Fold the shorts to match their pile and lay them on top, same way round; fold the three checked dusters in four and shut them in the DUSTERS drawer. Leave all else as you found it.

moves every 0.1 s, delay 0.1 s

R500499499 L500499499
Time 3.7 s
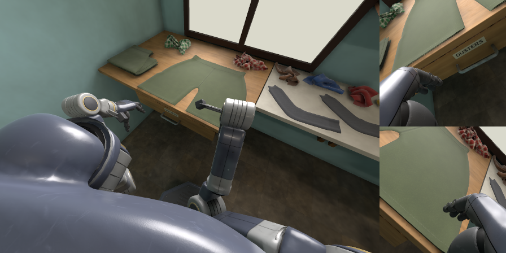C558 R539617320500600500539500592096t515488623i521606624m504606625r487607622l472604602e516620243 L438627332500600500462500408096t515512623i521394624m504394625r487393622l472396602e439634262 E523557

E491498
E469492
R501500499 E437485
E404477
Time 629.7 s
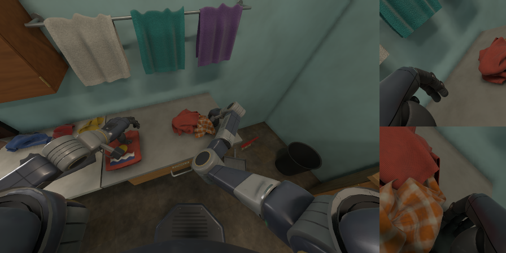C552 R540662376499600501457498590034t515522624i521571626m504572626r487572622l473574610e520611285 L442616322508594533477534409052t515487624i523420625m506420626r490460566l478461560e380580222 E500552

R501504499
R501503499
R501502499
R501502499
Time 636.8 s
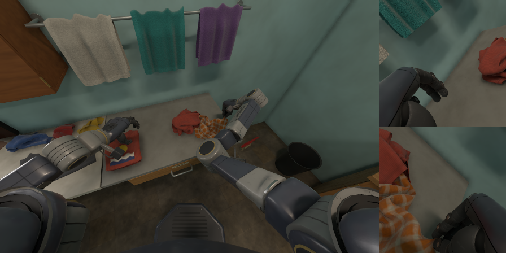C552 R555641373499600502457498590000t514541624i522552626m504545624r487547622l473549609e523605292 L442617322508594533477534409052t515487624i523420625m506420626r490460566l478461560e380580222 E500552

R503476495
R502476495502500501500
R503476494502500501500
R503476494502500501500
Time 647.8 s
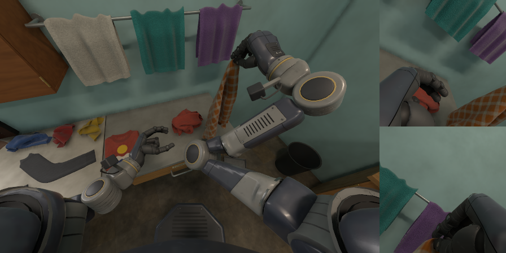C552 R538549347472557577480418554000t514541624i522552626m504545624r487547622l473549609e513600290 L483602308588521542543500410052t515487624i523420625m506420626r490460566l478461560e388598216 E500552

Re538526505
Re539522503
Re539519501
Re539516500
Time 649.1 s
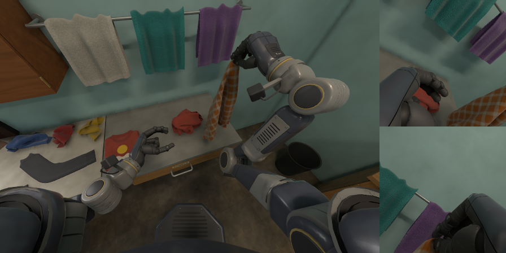C552 R538549347471557577480418554000t514541624i522552626m504545624r487547622l473549609e545616292 L483602308588521542543500410052t515487624i523420625m506420626r490460566l478461560e388598216 E500552

R500486499e500487500 L500486499e500486501
R500479498e500480501 L500479499e499481502
R501474498e500475505 L501474499e497478506
R501475499e500476504 L501475499e497478505
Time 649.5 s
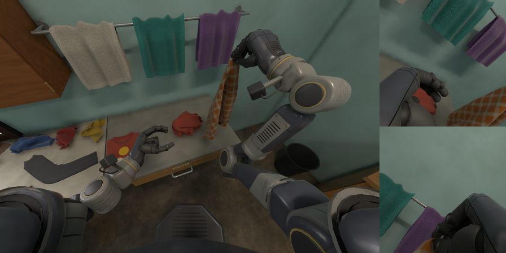C552 R538548347471557577480418553000t514541624i522552626m504545624r487547622l473549609e545616293 L483601308588521542543500410052t515487624i523420625m506420626r490460566l478461560e388599216 E500552

R501480499e500480500 L501480499e500480501
R501481499e500481499 L501481499e500481500
R501480498e500481500 L501480499e500481501
R501480498e500481499 L500480499e500481500
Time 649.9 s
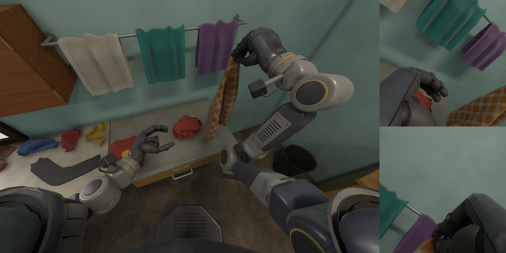C552 R538548347471557577480418554000t514541624i522552626m504545624r487547622l473549609e545615294 L483600308588521542543500410052t515487624i523420625m506420626r490460566l478461560e387598217 E500552

R501480499e500481499 L500480499e500481500
R501483499e500484496 L501483499e502482498
R501490499e500491493 L501490498e504487495
hold
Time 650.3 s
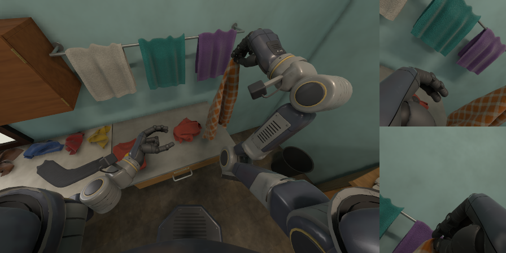C552 R538549347471557577480418554000t514541624i522552626m504545624r487547622l473549609e545616293 L483601308588521542543500410052t515487624i523420625m506420626r490460566l478461560e388598217 E500552

hold
hold
hold
hold
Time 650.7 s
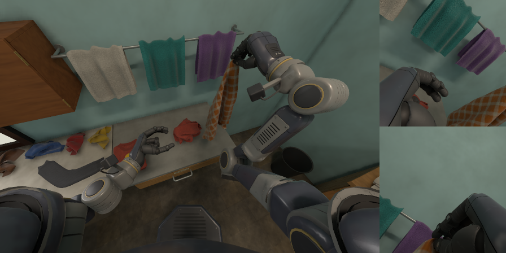C552 R538550347471557577480418554000t514541624i522552626m504545624r487547622l473549609e545616292 L483602308588521542543500410052t515487624i523420625m506420626r490460566l478461560e388598216 E500552

hold
hold
B500502502
B498507507
B495516515
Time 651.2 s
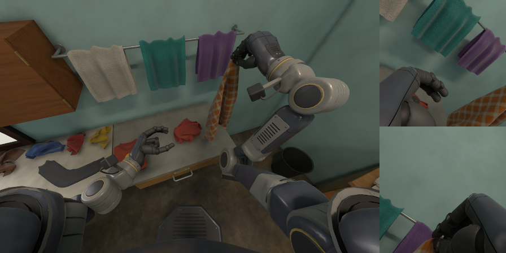C552 R538550347471557577480418554000t514541624i522552626m504545624r487547622l473549609e545616292 L483602308588521542543500410052t515487624i523420625m506420626r490460566l478461560e388598216 E500552

B493524523
B491532531
R494498497 L495500498 B488539539
B486546545
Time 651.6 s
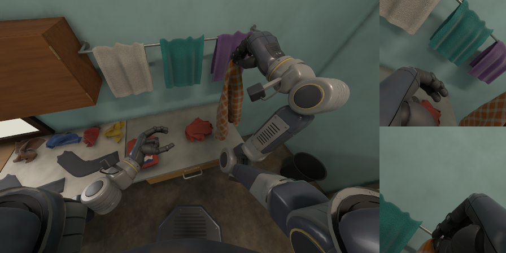C552 R538550347471557577480418554000t514541624i522552626m504545624r487547622l473549609e547616292 L482602308588521542543500410052t515487624i523420625m506420626r490460566l478461560e389598217 E500552

B484551550
B483555554
B481557558
B480560561
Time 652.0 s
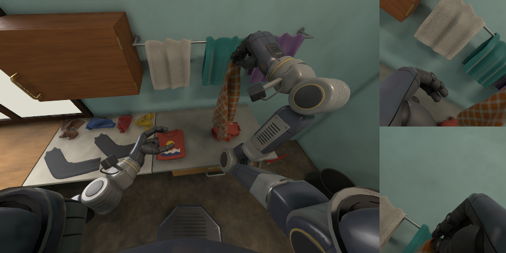C552 R538550347471557577480418554000t514541624i522552626m504545624r487547622l473549609e549616292 L483602308588521542543500410052t515487624i523420625m506420626r490460566l478461560e391598219 E500552

B480562562
B480562561
B480560560
B481558558
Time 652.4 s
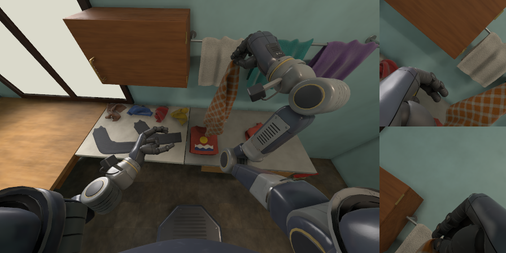C552 R538549347471557577480418554000t514541624i522551626m504545624r487547622l473549609e550616292 L483602308588521542543500410052t515487624i523420625m506420626r490460566l478461560e392598219 E500552

B483554555
B485550550
B486545545
B488539539
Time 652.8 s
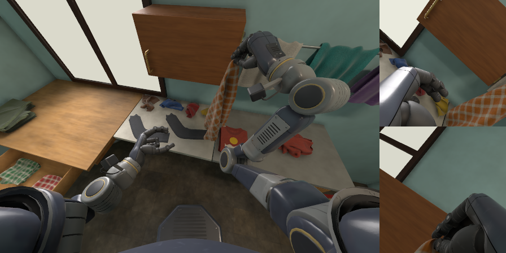C552 R539549347471557577480418554000t514541624i522551626m504545624r487547622l473549609e549616292 L483602308588521542543500410052t515487624i523420625m506420626r490460566l478461560e392598219 E500552

B491531531
B493524523
B495516516
B498507508
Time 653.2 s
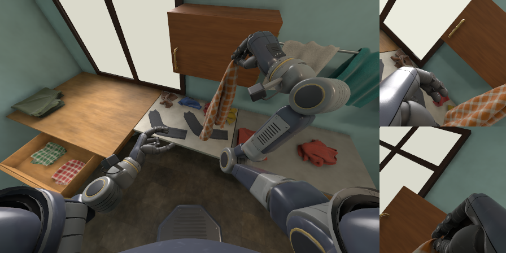C552 R539549347471557577480418554000t514541624i522551626m504545624r487547622l473549609e547616292 L483602308588521542543500410052t515487624i523420625m506420626r490460566l478461560e390598218 E500552

B503503504
B508506508
B515512517
B523518526
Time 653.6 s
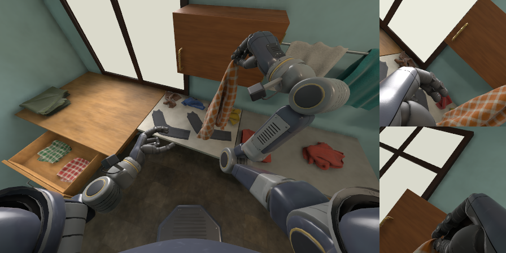C552 R538550348471557577481418553000t514541624i522551626m504545624r487547622l473549609e544616292 L482602309588521542543500410052t515487624i523420625m506420626r490460566l478461560e387598217 E500552

B529523534
B534528540
B539532546
B544536551
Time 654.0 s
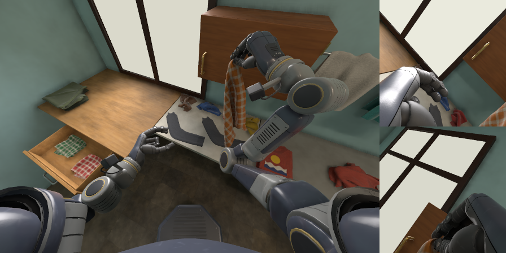C552 R538549348471557577480418554000t513541624i522551626m504545624r487547622l473549609e547616289 L483602308588521542543500410052t515487624i523420625m506420626r490460566l478461560e390598216 E500552

B547539555
R498499499 B549541558
B550543560
B551543561
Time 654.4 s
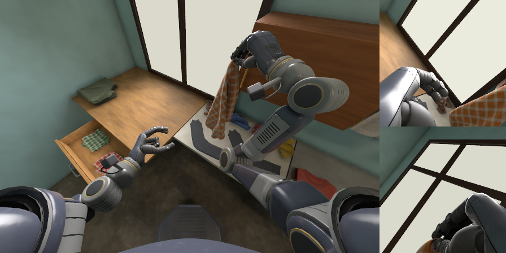C552 R538550347471557577480418554000t513541624i522551626m504545624r487547622l473549609e548616288 L483602308588521542543500410052t515487624i523420625m506420626r490460566l478461560e390598216 E500552

B551543561
B550542559
B548540556
B544537553
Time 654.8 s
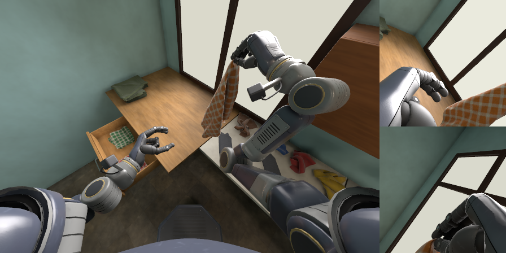C552 R538549347471557577480418554000t513541624i522551626m504545624r487547622l473549609e548616288 L483602308588521542543500410052t515487624i523420625m506420626r490460566l478461560e390598215 E500552

B540534548
B536530542
B531525536
B525519529
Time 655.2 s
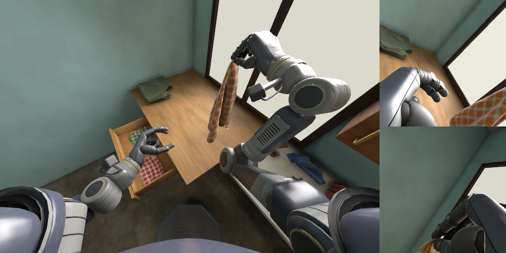C552 R538549347471557577480418554000t513541624i522551626m504545624r487547622l473549609e548616289 L483602308588521542543500410052t515487624i523420625m506420626r490460566l478461560e390598214 E500552

B518514521
B511509513
B505503506
hold
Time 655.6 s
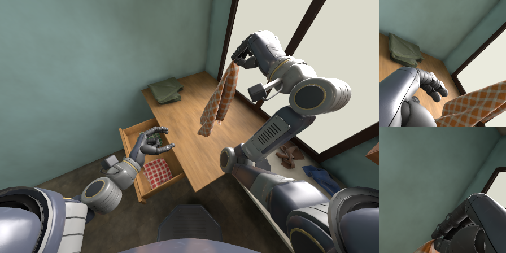C552 R539549347471557577480418554000t513541624i522550626m504545624r487547622l473549609e546616291 L483602308588521542543500410052t515487624i523420625m506420626r490460566l478461560e389598215 E500552

hold
hold
hold
hold
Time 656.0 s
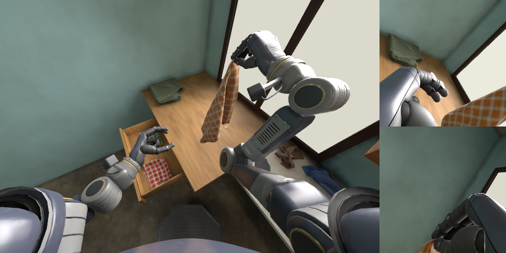C552 R538549347471557577480418554000t513541624i522550626m504545624r487547622l473549609e544616293 L483602308588521542543500410052t515487624i523420625m506420626r490460566l478461560e388598216 E500552

hold
hold
hold
hold
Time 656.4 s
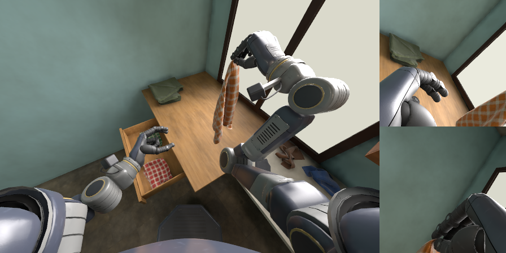C552 R538549347471557577480418554000t513541624i522550626m504545624r487547622l473549609e545616292 L483602308588521542543500410052t515487624i523420625m506420626r490460566l478461560e388598216 E500552

hold
hold
hold
hold
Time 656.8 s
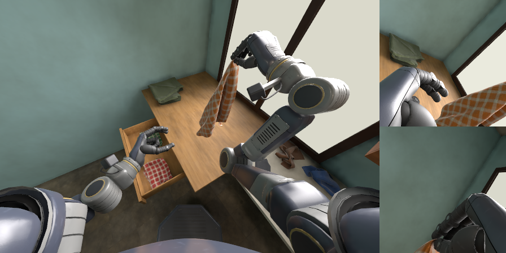C552 R538549347471557577480418554000t513541624i522550626m504545624r487547622l473549609e545616292 L483602308588521542543500410052t515487624i523420625m506420626r490460566l478461560e388598216 E500552

hold
hold
hold
hold
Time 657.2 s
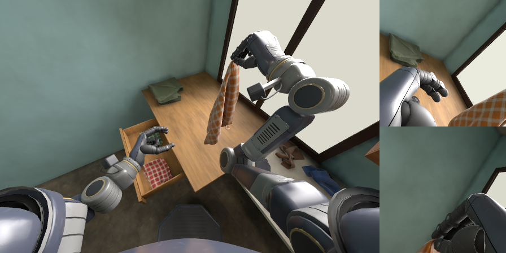C552 R538549347471557577480418554000t513541624i522550626m504545624r487547622l473549609e545616292 L483602308588521542543500410052t515487624i523420625m506420626r490460566l478461560e388598216 E500552

hold
hold
hold
hold
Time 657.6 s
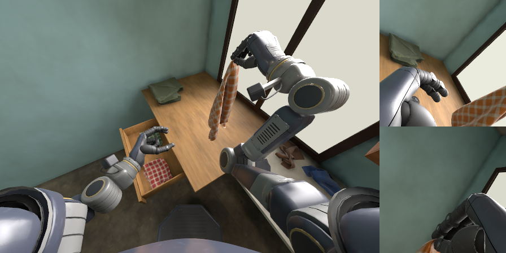C552 R538549347471557577480418554000t513541624i522550626m504545624r487547622l473549609e545616292 L483602308588521542543500410052t515487624i523420625m506420626r490460566l478461560e388598216 E500552

hold
hold
hold
hold
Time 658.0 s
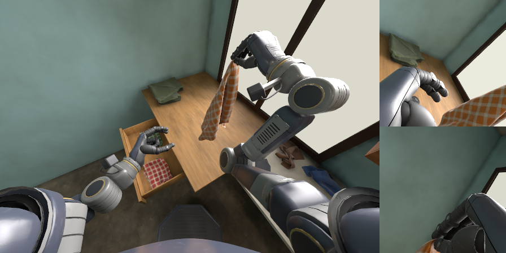C552 R538549347471557577480418554000t513541624i522550626m504545624r487547622l473549609e545616292 L483602308588521542543500410052t515487624i523420625m506420626r490460566l478461560e388598216 E500552

hold
hold
hold
hold
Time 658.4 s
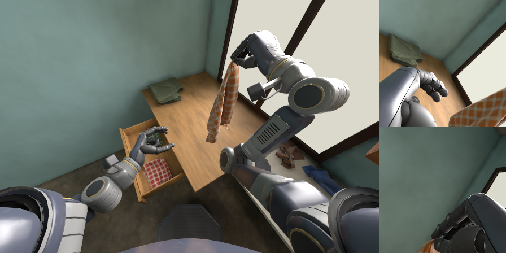C552 R538549347471557577480418554000t513541624i522550626m504545624r487547622l473549609e545616292 L483602308588521542543500410052t515487624i523420625m506420626r490460566l478461560e388598216 E500552

hold
hold
hold
hold
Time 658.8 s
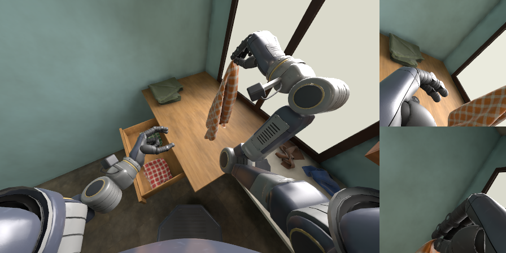C552 R538549347471557577480418554000t513541624i522550626m504545624r487547622l473549609e545616292 L483602308588521542543500410052t515487624i523420625m506420626r490460566l478461560e388598216 E500552

hold
hold
hold
hold
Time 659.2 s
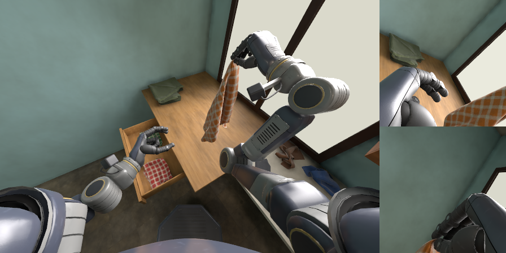C552 R538549347471557577480418554000t513541624i522550626m504545624r487547622l473549609e545616292 L483602308588521542543500410052t515487624i523420625m506420626r490460566l478461560e388598216 E500552

hold
hold
hold
hold
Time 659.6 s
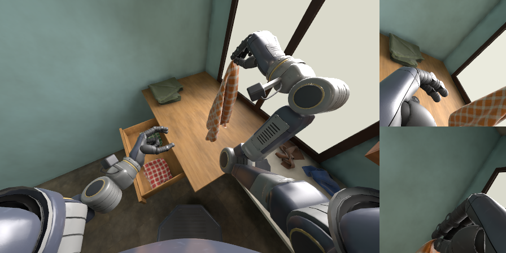C552 R538549347471557577480418554000t513541624i522550626m504545624r487547622l473549609e545616292 L483602308588521542543500410052t515487624i523420625m506420626r490460566l478461560e388598216 E500552

hold
hold
hold
hold
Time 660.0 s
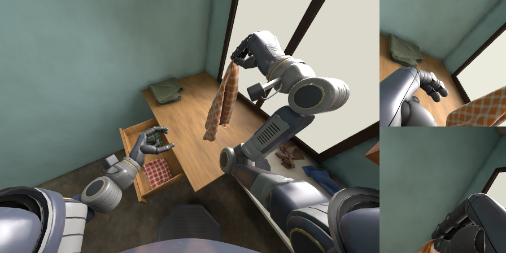C552 R538549347471557577480418554000t513541624i522550626m504545624r487547622l473549609e545616292 L483602308588521542543500410052t515487624i523420625m506420626r490460566l478461560e388598216 E500552

hold
hold
hold
hold
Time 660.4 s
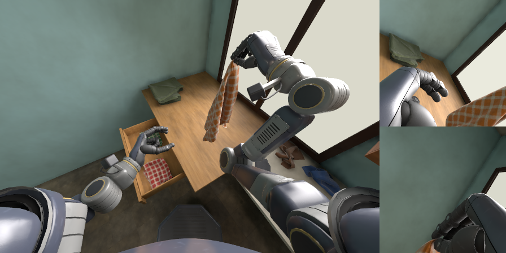C552 R538549347471557577480418554000t513541624i522550626m504545624r487547622l473549609e545616292 L483602308588521542543500410052t515487624i523420625m506420626r490460566l478461560e388598216 E500552

hold
hold
hold
hold
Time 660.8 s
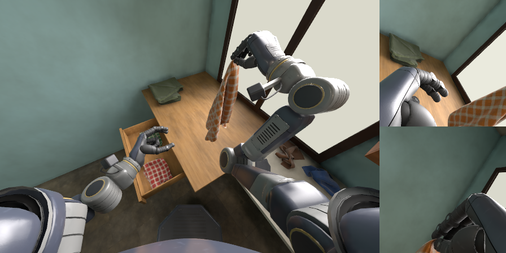C552 R538549347471557577480418554000t513541624i522550626m504545624r487547622l473549609e545616292 L483602308588521542543500410052t515487624i523420625m506420626r490460566l478461560e388598216 E500552

hold
hold
hold
hold
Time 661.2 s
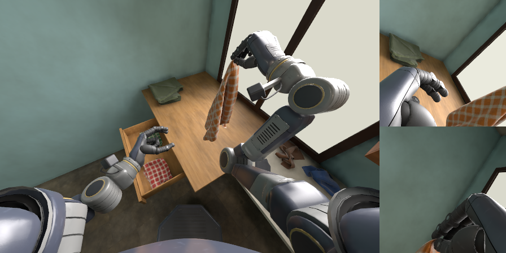C552 R538549347471557577480418554000t513541624i522550626m504545624r487547622l473549609e545616292 L483602308588521542543500410052t515487624i523420625m506420626r490460566l478461560e388598216 E500552

hold
hold
hold
hold
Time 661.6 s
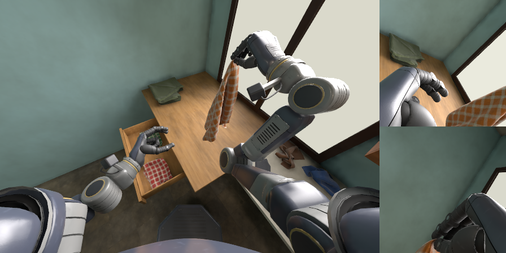C552 R538549347471557577480418554000t513541624i522550626m504545624r487547622l473549609e545616292 L483602308588521542543500410052t515487624i523420625m506420626r490460566l478461560e388598216 E500552

hold
hold
hold
hold
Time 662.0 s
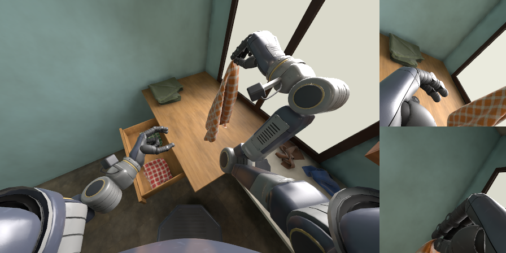C552 R538549347471557577480418554000t513541624i522550626m504545624r487547622l473549609e545616292 L483602308588521542543500410052t515487624i523420625m506420626r490460566l478461560e388598216 E500552

hold
hold
hold
hold
